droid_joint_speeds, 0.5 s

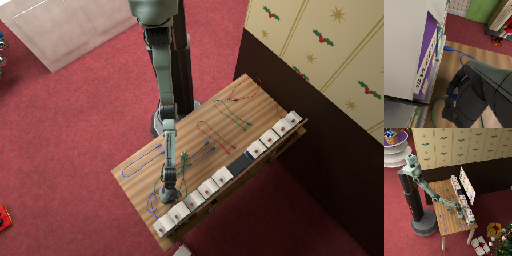R joints -2 33 58 -9 -72 77, 765 32 26, 11 45 -89, 40 -84 -38, 0, tips 18 42 128, 24 68 131, 8 54 75, -13 52 66. Torso joints 708. Base. Camera 920 180 1485, -38 -3 -92, 1 100 -4

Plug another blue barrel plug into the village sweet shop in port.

[0.01, -0.02, 0.04, 0.00, -0.02, -0.01, 1.00, 0.000, 0.000, 0.000, 0.000, 0.000, 0.000, 0.000, 0.000, 0.002, 0.000, 0.000, 0.000, 0.000, 0.000, 0.000, -0.002]
